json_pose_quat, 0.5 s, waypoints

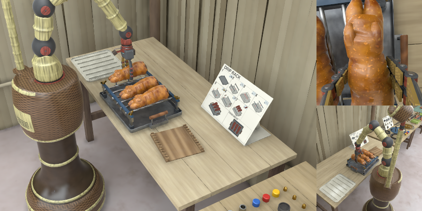R 446 -234 154, -3 -4 -100, 39 92 -5, 74. Base. Camera -1076 -1767 1462, 62 53 -58, 65 -76 0
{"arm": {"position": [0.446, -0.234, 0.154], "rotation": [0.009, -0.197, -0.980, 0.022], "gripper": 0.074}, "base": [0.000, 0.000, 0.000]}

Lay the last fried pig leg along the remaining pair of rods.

{"arm": {"position": [0.440, -0.257, 0.147], "rotation": [0.008, -0.196, -0.980, 0.029], "gripper": 0.069}, "base": [0.000, 0.000, -0.001]}
